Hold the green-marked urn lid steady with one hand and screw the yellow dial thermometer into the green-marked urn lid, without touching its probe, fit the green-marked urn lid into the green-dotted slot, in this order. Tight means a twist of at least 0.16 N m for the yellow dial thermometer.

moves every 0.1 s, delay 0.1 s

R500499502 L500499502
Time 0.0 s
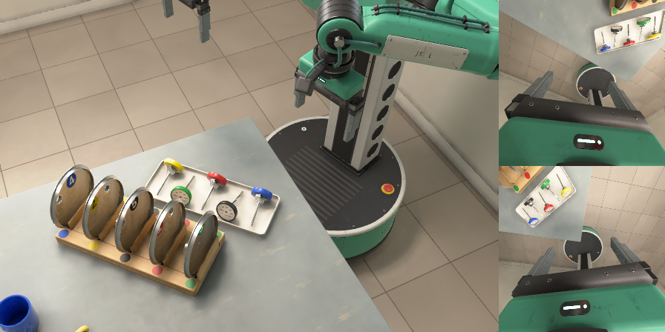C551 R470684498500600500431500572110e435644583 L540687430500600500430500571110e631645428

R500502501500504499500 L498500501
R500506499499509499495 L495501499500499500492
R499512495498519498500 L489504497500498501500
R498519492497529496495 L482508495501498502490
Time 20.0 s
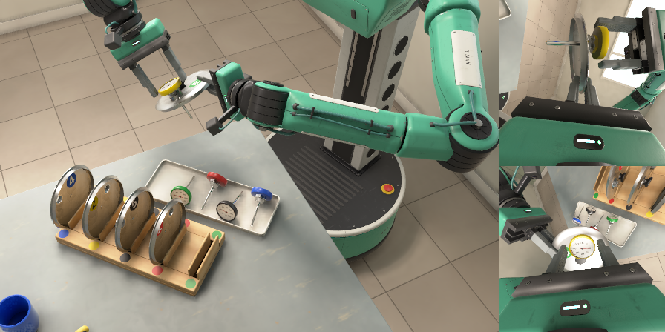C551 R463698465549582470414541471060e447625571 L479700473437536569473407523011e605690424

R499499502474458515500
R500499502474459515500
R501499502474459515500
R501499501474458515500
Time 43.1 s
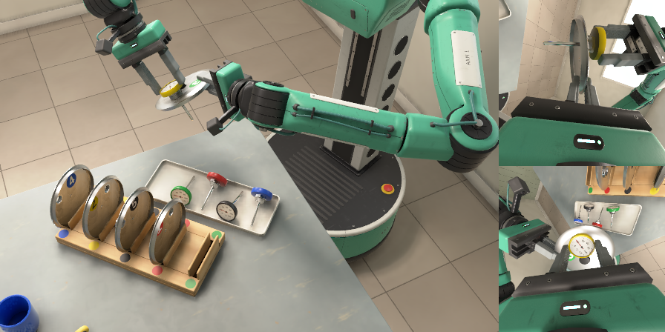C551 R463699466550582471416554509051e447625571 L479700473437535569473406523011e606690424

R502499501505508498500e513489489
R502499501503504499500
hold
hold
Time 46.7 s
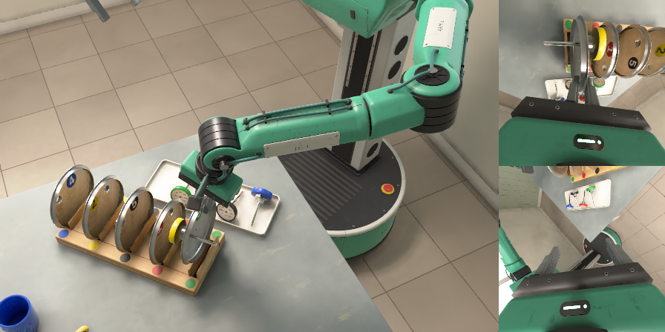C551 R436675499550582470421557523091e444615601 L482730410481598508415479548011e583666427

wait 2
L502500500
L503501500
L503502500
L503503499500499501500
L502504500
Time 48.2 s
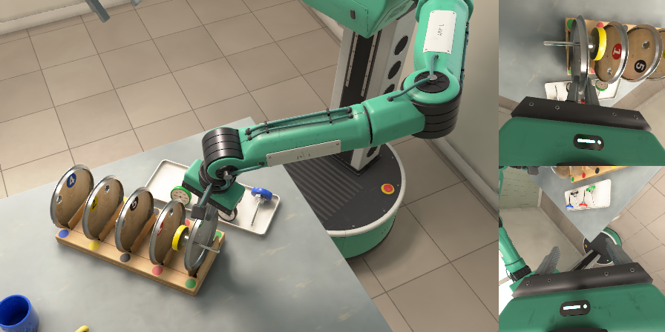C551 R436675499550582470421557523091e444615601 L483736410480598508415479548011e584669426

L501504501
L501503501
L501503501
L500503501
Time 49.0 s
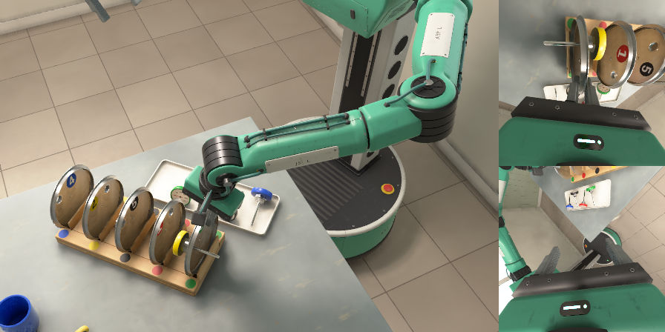C551 R436675499550582470421557523091e444615601 L483741410480598508415479548011e584672426

L501504501
L500503500
L500503500
L501498501
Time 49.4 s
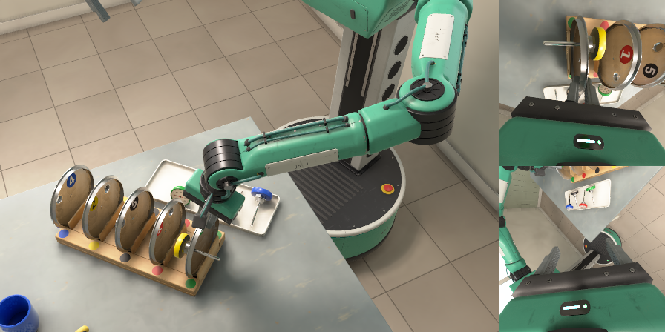C551 R436675499550582470421557523091e444615601 L483743410480598508415479548011e584673426

hold
hold
hold
hold
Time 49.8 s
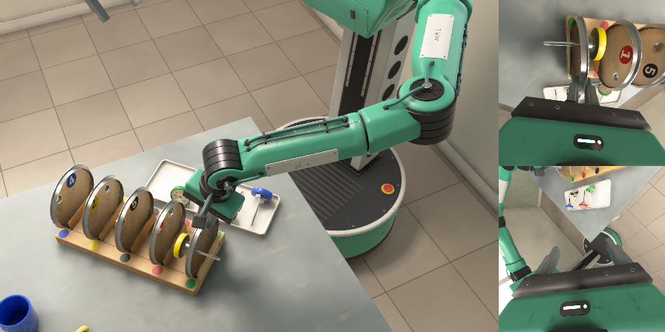C551 R436676499550582470421557523091e444615601 L483743410480598508415479548011e584673426

L501499501500500500523
hold
hold
hold
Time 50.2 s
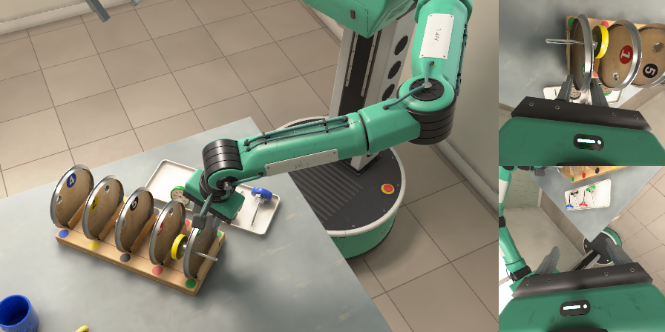C551 R436675499550582470421557523091e444615601 L483743410480598508415479548034e584673426

hold
L502496500
L503490500
L504481500
L506472499500500500510
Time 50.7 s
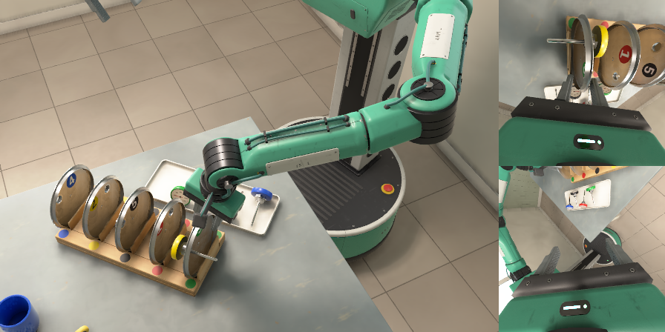C551 R436676499550582470421557523091e444615601 L484741410480598508415479548034e584672426

L507463498
L507455498500500500511e504479500
L507452498e503476501
L507452499500500500505
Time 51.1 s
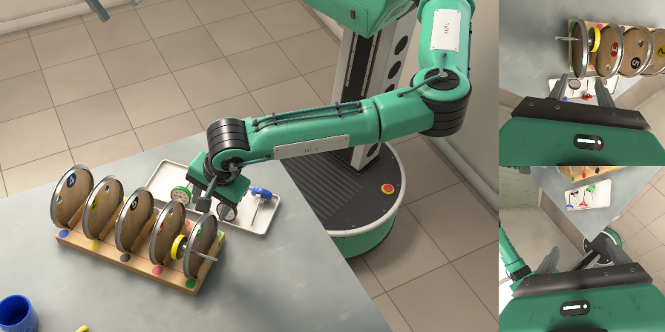C551 R436675499550582470421557523091e444615601 L486726409480598508415479547055e588665425

L505462500
L503475499
L502487500
hold
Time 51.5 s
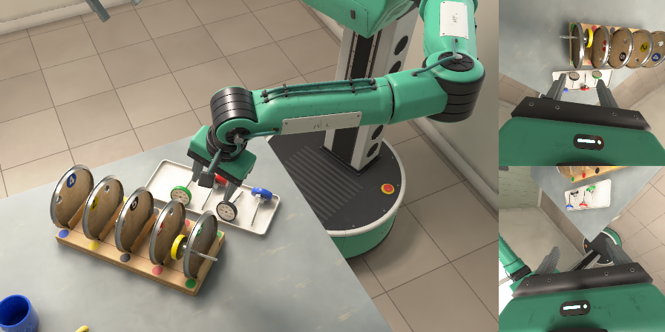C551 R436675499550582470421557523091e444615601 L488710408480598508415478547060e590658426

hold
hold
hold
hold
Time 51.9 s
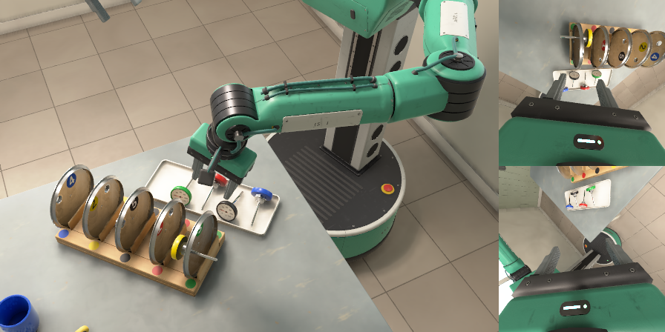C551 R436675499550582470421557523091e444615601 L488709408480598508415479547060e590658426

hold
hold
hold
hold
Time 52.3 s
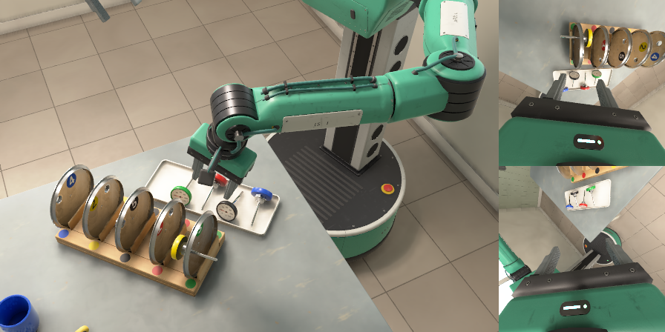C551 R436675499550582470421557523091e444615601 L488709408480598508415479547060e590658426

done
